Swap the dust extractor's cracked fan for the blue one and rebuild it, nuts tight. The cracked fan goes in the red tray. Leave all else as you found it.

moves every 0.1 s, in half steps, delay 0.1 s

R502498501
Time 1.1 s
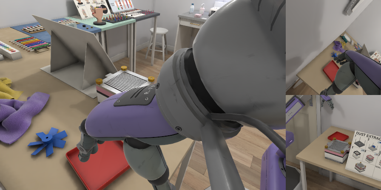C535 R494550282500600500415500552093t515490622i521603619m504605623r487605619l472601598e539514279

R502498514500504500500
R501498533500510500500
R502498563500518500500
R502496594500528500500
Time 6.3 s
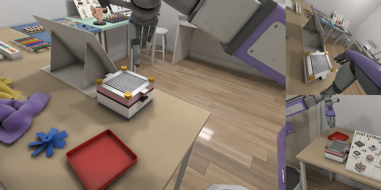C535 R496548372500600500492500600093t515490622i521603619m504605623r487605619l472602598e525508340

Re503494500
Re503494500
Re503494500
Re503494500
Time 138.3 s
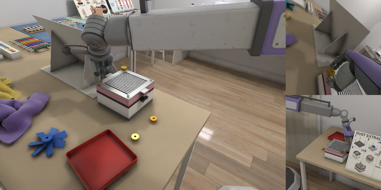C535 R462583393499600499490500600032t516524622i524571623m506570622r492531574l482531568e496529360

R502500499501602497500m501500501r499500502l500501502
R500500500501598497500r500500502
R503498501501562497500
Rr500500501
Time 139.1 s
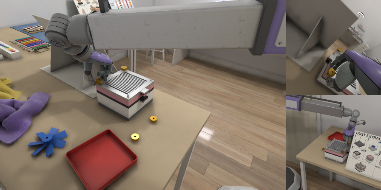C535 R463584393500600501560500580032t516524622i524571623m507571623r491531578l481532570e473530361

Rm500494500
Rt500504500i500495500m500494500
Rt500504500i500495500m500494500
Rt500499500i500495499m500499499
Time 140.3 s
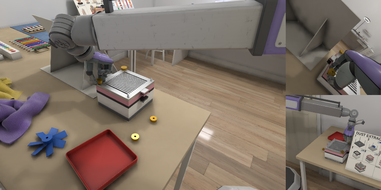C535 R462584393500600500543500590017t515530622i523562623m506563623r492530574l483531565e476530361

R503498501500396500500t501517494i499492498m500489495r500499496l501499496
R503498501501396502500t501519493i499491498m500488495r500499496l500499496
R503498498499396503500t501521493i499490498m500487495r500499496
R504498500499394503500r500499496l500500497
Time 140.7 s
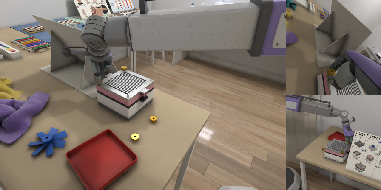C535 R462584393501600500469500595017t515530622i524562623m506562623r492529570l483530560e495529360

R503498501499396503500r500500496
R503498501499396503500
R504498500498396501500
R504498500498396501500t501520492r500500497
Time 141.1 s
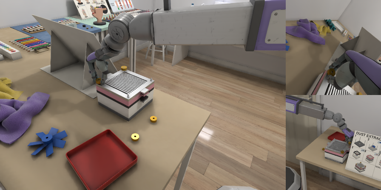C535 R462584393501600500412501548017t515530622i524561623m507563624r492528566l483530557e510529371

R504498502498396501500
R504498502497396502500
R504498502497402502500
R504498502497438502500
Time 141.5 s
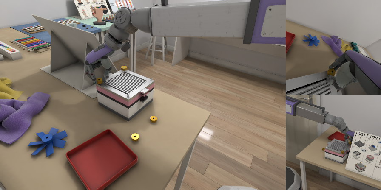C535 R462583393501600501403501474017t515530622i524561623m507563624r492528565l483530557e511529388

hold
hold
hold
R503496501499504498500t500510497i499496499m499493497r500500499
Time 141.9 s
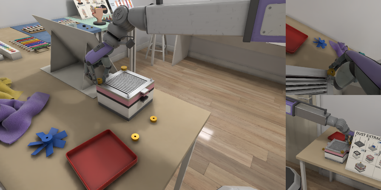C535 R462583393500600500410500457017t515530622i524561623m507562624r492528565l483530557e508529395

R504494502499514498500t500499500i500499500m500499500r500500501
R504496502500546500500i500501500m500501500r499500500
R504496502500580500500r500500499
R504496500500598500500t500499500i499501500m500501500r500500499
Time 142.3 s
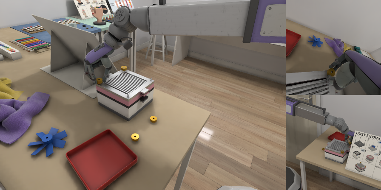C535 R462583393501600500402501479020t515528622i525563623m507564624r492528566l483530557e509529392

R503498501500604500500
R502496499503604501500t500495500i499504500m500504499r500500501
R502496499503602501500t500494500i499508500m500508499r500500503l500499504
R502496499503602501500t500496500i499508499m500506499r499502506l500501508
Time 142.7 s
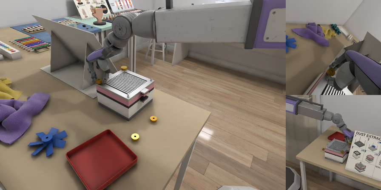C535 R463583393500600499419501558028t515525622i524567623m507569624r492528567l483530558e510528371

R500498500503604501500t500499500i500504499r499502507l500501507
R500498500503602498500t500501500m500499500l500501505
R501496502503604498500i500499500r500500504l499501507
R501496502502604499500r500501503
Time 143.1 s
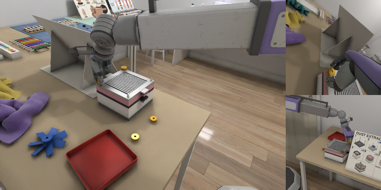C535 R463583393500600499471501596033t515524622i524572623m507571623r491530574l483531565e501529361

R501500502502604499500r500501503l500502505
R500500500501604497500r500501502l500501502
R500500500501598497500
R503498501500562496500l500500501
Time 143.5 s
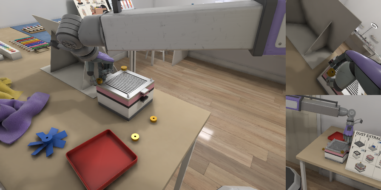C535 R462583393499600500545501589032t515524622i524571623m507570623r491531578l482532570e481529359

hold
R503496501499504498500
hold
hold
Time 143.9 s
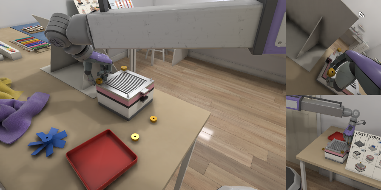C535 R462583393500600500560500580032t515524622i524571623m507570623r492531578l482532570e473530362

R503498501t500502500m499497500
Rt500505500i500497501m499494500
Rm500494500
Rt500505500i500496500m500494500
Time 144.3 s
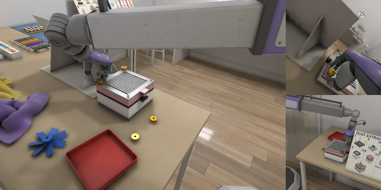C535 R462583393500600500560500580026t515527622i524570623m506567623r492531578l482532570e473530362

Rt500504500i500494499m500494499
Rt499500500i500491499m500499500
Ri500494499m500499499
Ri500498500
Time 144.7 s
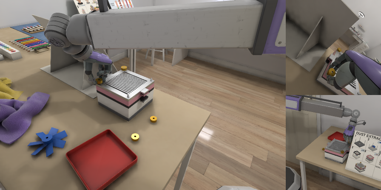C535 R462583393500600500560500580021t515528622i524563623m506564624r492531578l482532570e473530362

Rt501510498m500494498r500500498l501500499
Rt502518495i499495499m500490497r500499496l502499497
R503498501500494500500t502517494l502499496
R503498501500458500500t501517494i499493498m499489496r500499496l502499496
R503498501500420500500i499493498m499489496r500499496l502499496
